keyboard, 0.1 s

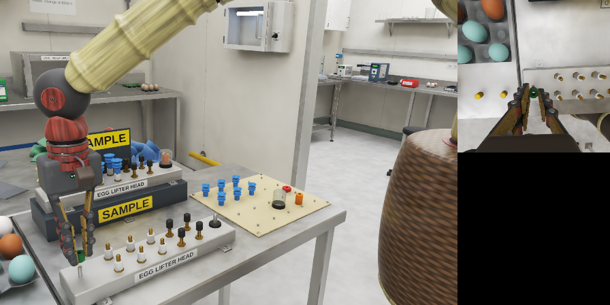R -255 374 557, 1 100 0, 76 -1 65, 17. Base. Camera 1319, 1 31 95, 100 -5 0

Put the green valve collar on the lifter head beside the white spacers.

> f4 x17
